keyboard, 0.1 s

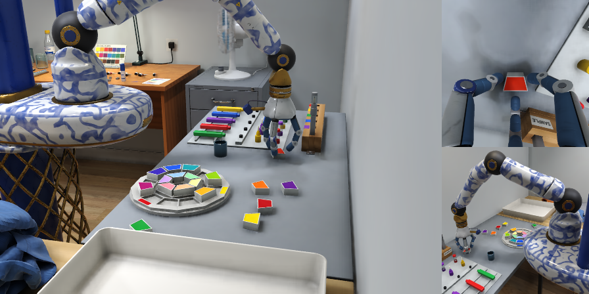R 158 443 1186, -1 100 0, 39 0 92, 47, tips 0 -31 147, 27 16 147, -28 16 146. Base. Camera 1253, 0 35 94, 100 1 0

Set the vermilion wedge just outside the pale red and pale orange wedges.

> f2 x7 thumb 0 1 -1 index -2 -1 -1 middle 2 -1 -1
